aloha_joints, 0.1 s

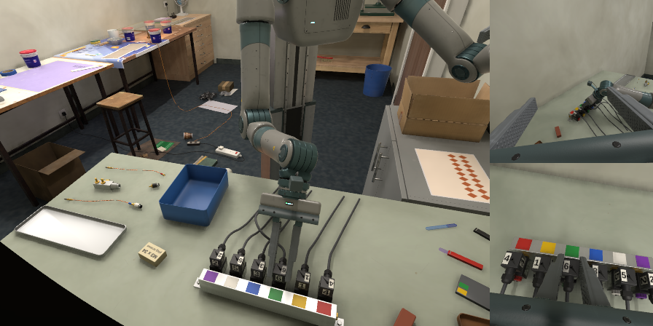R joints 16 9 5 92 -14 -74 -147, 684 -452 932, 52 -41 -75, -63 -78 0, 27. L joints 46 23 -16 98 -84 76 -37, 662 61 1341, 16 -96 -22, -99 -16 1, 128. Torso joints 924. Camera 1006 -635 1487, -77 27 -58, 36 93 -4
[0.795, 0.401, -0.275, 1.714, -1.472, 1.328, -0.641, 1.00, 0.287, 0.164, 0.092, 1.610, -0.251, -1.293, -2.566, 0.21, 0.924]

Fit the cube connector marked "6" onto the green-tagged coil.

[0.799, 0.398, -0.278, 1.706, -1.473, 1.329, -0.643, 1.00, 0.288, 0.167, 0.091, 1.570, -0.235, -1.271, -2.566, 0.00, 0.924]
